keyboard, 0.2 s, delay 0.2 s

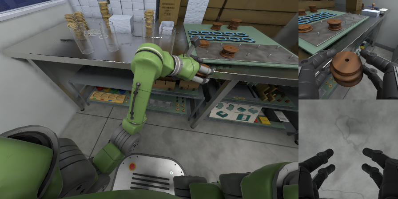R 503 797 -60, 0 100 0, 5 0 100, 57, tips 18 -37 147, 18 37 147, -18 37 147, -18 -37 147. L 211 237 336, 85 34 39, 42 0 -91, 46, tips 18 31 147, 18 -31 147, -18 -33 147, -18 33 147. Base. Camera 1036, 0 79 61, 100 0 0

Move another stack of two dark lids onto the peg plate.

L> d22 r14 w32 q5
